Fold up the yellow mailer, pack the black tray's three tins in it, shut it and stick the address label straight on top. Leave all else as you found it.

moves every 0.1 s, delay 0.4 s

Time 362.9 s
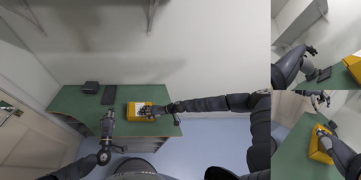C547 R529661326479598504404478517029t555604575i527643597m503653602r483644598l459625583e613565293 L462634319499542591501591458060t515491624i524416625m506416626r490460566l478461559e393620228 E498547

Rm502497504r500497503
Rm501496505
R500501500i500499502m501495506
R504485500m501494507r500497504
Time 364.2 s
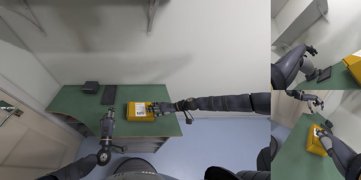C547 R545649325479598505405479522030t555604575i527644596m505653603r482644598l459625583e623554282 L463634319499542591501591458060t515491624i524416625m506416626r490460566l478461559e393620228 E498547

R528495498499503500500i500500501
R509498500
hold
Ri500500499
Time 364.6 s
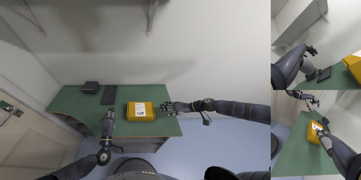C547 R562646324479598506406478527030t555604575i527644596m504653602r482645598l459625583e632557263 L462634319499543591501591457060t515491624i524416625m506416626r490460566l478461559e393619228 E498547

Ri500501498
hold
Ri500501498
hold
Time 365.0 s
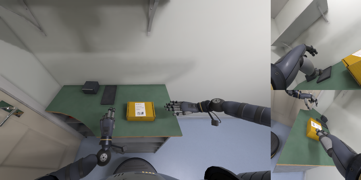C547 R572644323480598506407479531030t555604575i527644597m504653602r482645598l459625583e634557258 L462634319499543590501590457060t515491624i524416625m506416626r490460566l478461559e392619228 E498547

hold
hold
hold
hold
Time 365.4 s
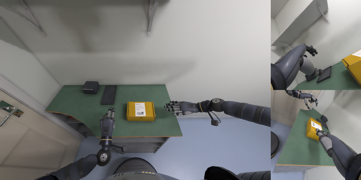C547 R572644323480598506407479531029t555604575i527642599m504653602r482645598l459625583e633557258 L462634319499543591501591457060t515491624i524416625m506416626r490460566l478461559e392619228 E498547

hold
hold
hold
hold
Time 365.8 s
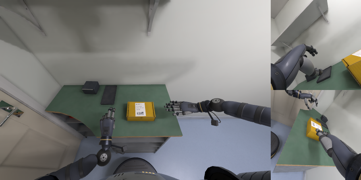C547 R572644323480598506407479531028t555604575i526641600m504653602r482645598l459625583e634557258 L462634319499543590501591457060t515491624i524416625m506416626r490460566l478461559e393619228 E498547

hold
hold
hold
hold
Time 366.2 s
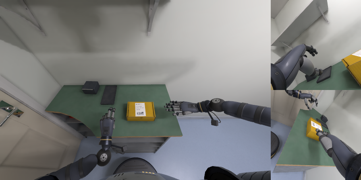C547 R572644323480598506407479531028t555604575i526641600m504653602r482645598l459625583e634557258 L462634319499543590501590457060t515491624i524416625m506416626r490460566l478461559e393619228 E498547

done
